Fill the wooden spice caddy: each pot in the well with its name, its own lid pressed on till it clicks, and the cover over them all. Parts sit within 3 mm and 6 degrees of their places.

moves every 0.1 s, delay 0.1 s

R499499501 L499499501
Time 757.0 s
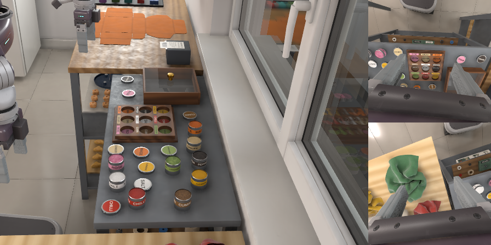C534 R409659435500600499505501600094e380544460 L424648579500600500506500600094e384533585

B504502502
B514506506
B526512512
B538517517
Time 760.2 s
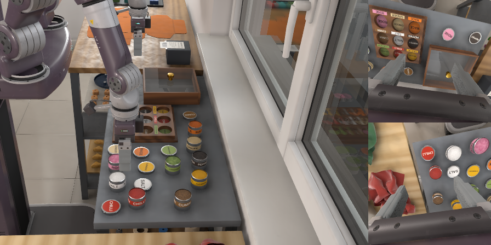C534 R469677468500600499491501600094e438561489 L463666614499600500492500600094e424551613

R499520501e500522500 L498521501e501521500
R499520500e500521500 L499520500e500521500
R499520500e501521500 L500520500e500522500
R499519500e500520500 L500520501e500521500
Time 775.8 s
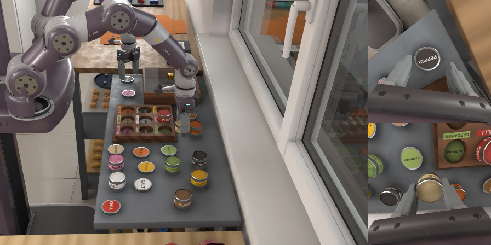C534 R504702552501600499474501597049e454600536 L449719664500600500564500577070e429596648

R455491525501483501500
R455493525501483501500
R455494525500482501500
R455495525500482501500
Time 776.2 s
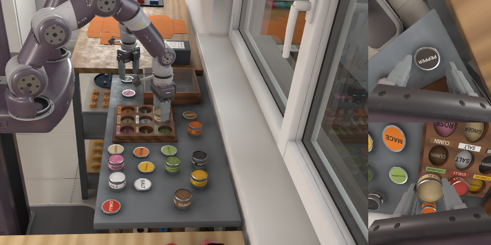C534 R486699563501600500450501587049e442591542 L450719664500600500564500577070e429596648

R455497525500482501500
R455499525500483501500
R456500524500483501500
R462503520501486501500e487495515 Le499500500
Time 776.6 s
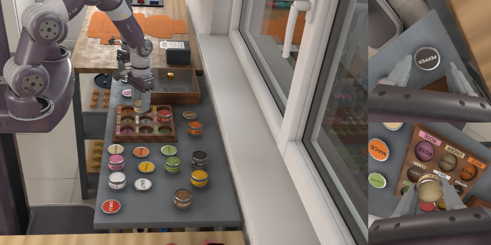C534 R466698574501600499430502571049e432587548 L450719664500600500564500577070e429596648

R472506515501490501500
R485505508500494501500
hold
hold
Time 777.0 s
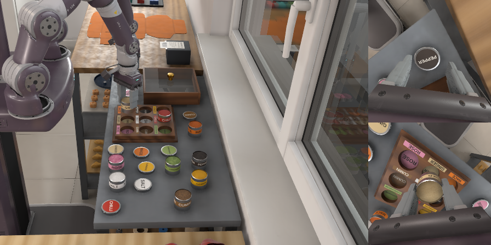C534 R459700578500600499423501564049e430586551 L450719664500600500564500577070e429596648

hold
R498510499
R497521500
R498522500
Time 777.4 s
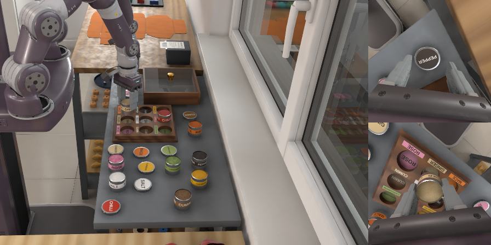C534 R459705578500600499423500564049e432589553 L449719664500600500564500577070e429596648

R499518499
R499513498
R499510498
R499508499
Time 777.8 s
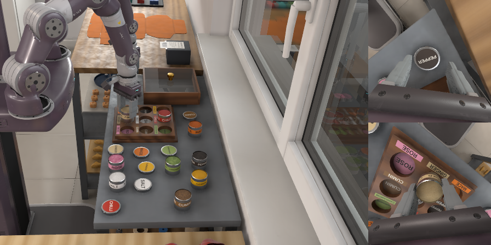C534 R459712578500600499423500564049e434593556 L450719664500600500564500577070e429596648

R499508499
hold
hold
R499500499
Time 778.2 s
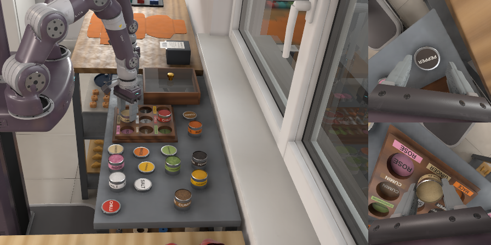C534 R459714578500600499423500564049e435595557 L450719664500600500564500577070e429596648

hold
R499500499500500500520
hold
hold
hold
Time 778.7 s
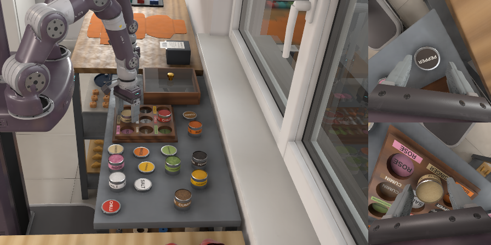C534 R459714578500600499423500564069e435595557 L450719664500600500564500577070e429596648

R499496499
R500484499
R502472496
R510469482
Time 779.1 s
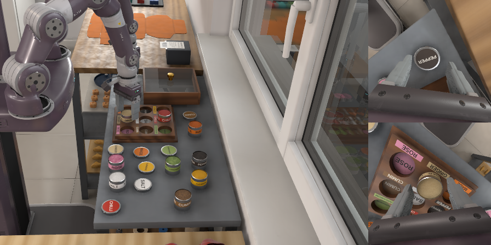C534 R459708577500600500423500564069e433591554 L450719664500600500564500577070e429596648

R520473466
R526482456
R528490453500500500500
R528495452
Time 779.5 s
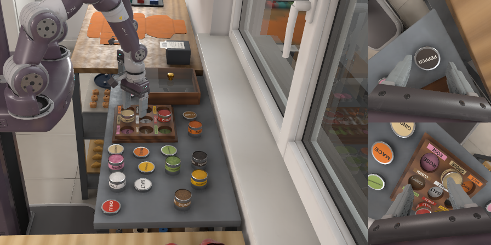C534 R470700561500600500423500564069e436585542 L450719664500600500564500577070e429596648

R529498451
R529501451
R529503451
R529504451
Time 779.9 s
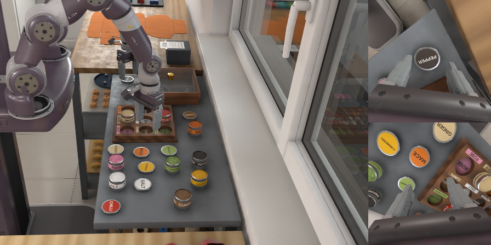C534 R483700541499600500423499564069e443587530 L450719664500600500564500577070e429596648

R529505450500500499500
R529507451
R528509453
R524511459
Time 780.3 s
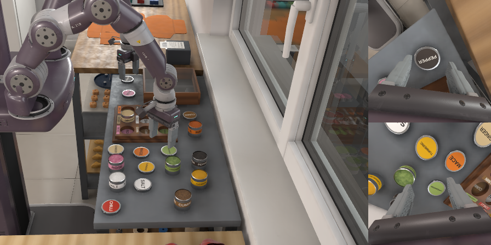C534 R496703521499600501423499564069e451593519 L450719664500600500564500577070e429596648

R518512469
R510508482
hold
hold
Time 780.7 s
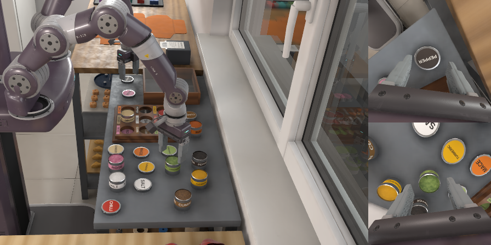C534 R501706512500600500423499564069e455597514 L450719664500600500564500577070e429596648

hold
R501509501
R502517502
R502519501
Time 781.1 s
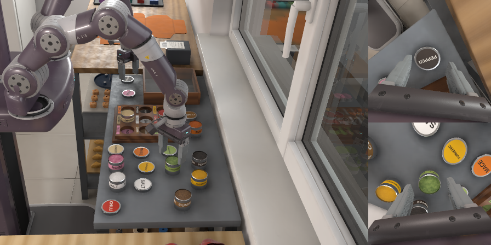C534 R502710513500600500423500564069e457600515 L450719664500600500564500577070e429596648

R500516500
R499512500
R499508500
hold
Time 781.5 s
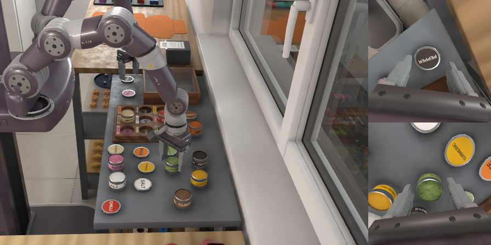C534 R502716513500600500423500564069e459604515 L450719664500600500564500577070e429596648

R499501499
hold
hold
R499499500500501500460
R499499500500501500460
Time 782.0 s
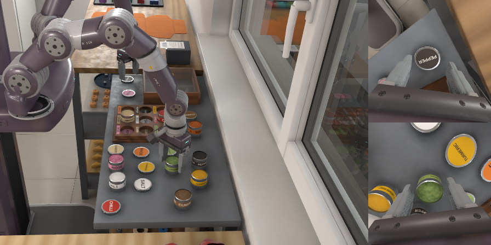C534 R502716513500600500423500564069e459604515 L450719664500600500564500577070e429596648

R499499500500500500460
hold
hold
hold
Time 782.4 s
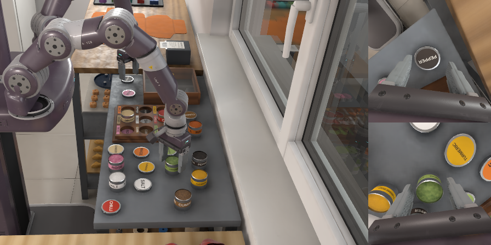C534 R502716513500600500424500564049e459604515 L450719664500600500564500577070e429596648

R499500499500500500460
R499499499500500500490
R499497500500500500490
R499486502500500500490
R499474507
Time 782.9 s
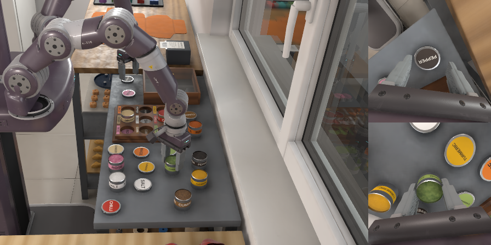C534 R502714514500600500424500564048e458603515 L450719664500600500564500577070e429596648

R497468522
R494470536
R493476546
R493482550
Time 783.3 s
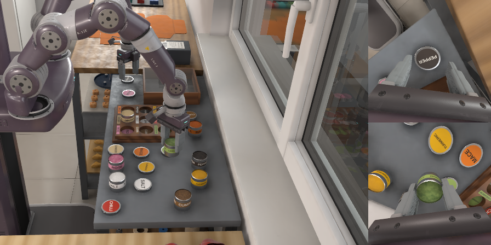C534 R500702527500600499424501564048e452595523 L449719664500600500564500577070e429596648

R493488552
R493491552
R492494553
R492498551
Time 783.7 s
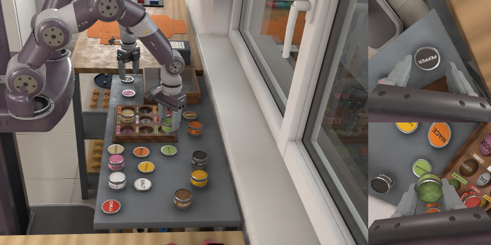C534 R496698550500600499424501565048e449593535 L450719664500600500564500577070e429596648

R493503544
R495506533
R497505518
hold
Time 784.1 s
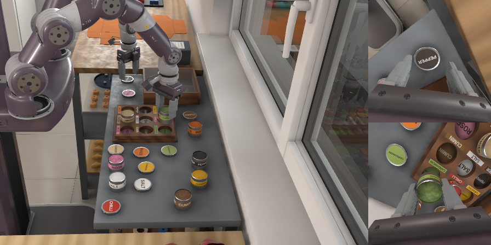C534 R494700564500600500424500564048e448596543 L450719664500600500564500577070e429596648

R499500500
hold
R499501499
R499510498
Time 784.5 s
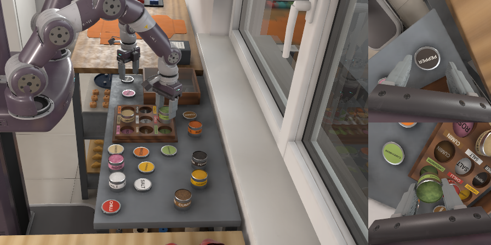C534 R494701564500600500424500564048e448596543 L450719664500600500564500577070e429596648

R498520497
R498522497
R499517498
R499513499
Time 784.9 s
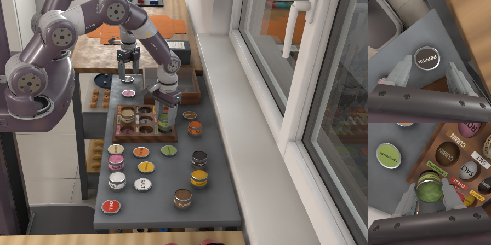C534 R494709564500600500424500564048e451601544 L450719664500600500564500577070e429596648

R499510499
R499509499
R500507499
R499504499
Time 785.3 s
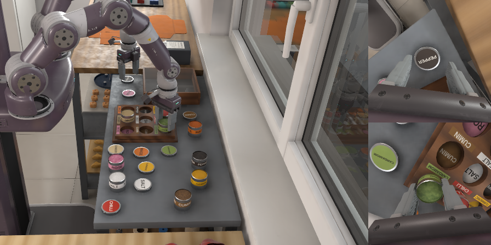C534 R494714564500600500424500564048e453604545 L450719664500600500564500577070e429596648

hold
hold
R499500499500500500520
hold
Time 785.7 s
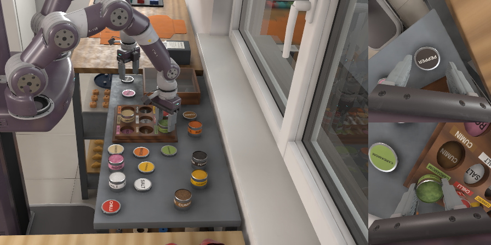C534 R494714564500600500424500564051e453604545 L450719664500600500564500577070e429596648

hold
hold
R499493499
R499481499
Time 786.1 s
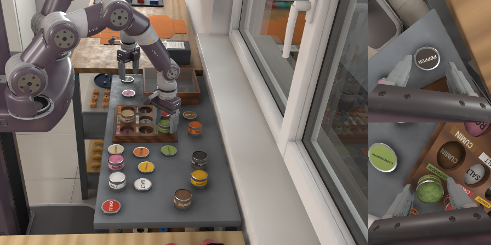C534 R494713564500600500424500564068e453603545 L450719664500600500564500577070e429596648

R503471494500503500500
R510467484500509500500
R517472473500514501500
R522480465500517501500
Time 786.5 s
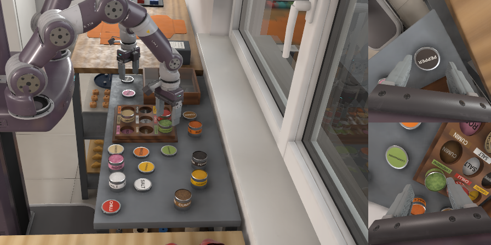C534 R498701558500600500432500573068e451597539 L449719664500600500564500577070e429596648

R525489461500518500500
R526495459499519500500
R525499458499519500500
R525503458500519500500
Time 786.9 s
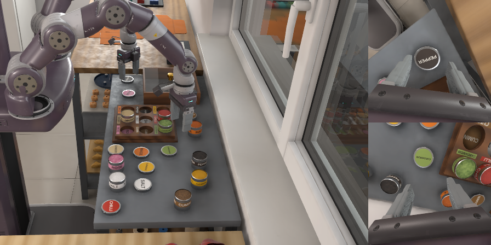C534 R510698541499600500455500589068e456599530 L450719664500600500564500577070e429596648

R525507459500518499500
R525511460499518499500
R522514465499518499500
R515518475499517499500
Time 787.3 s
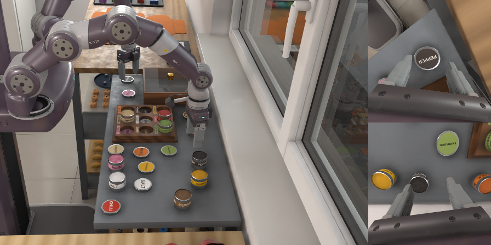C534 R521702524500600500480500598068e463608521 L450719664500600500564500577070e429596648

R508516485500512499500
R503508494500505499500
hold
hold
